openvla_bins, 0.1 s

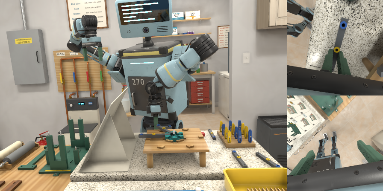R -291 -211 1343, 6 98 18, -83 -5 56, 110. L 65 163 1208, 6 98 18, 1 18 -98, 13. Base. Camera 1336, -6 -98 -18

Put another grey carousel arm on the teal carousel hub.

128 128 128 128 128 128 255 132 114 116 129 112 126 0 128 128 128
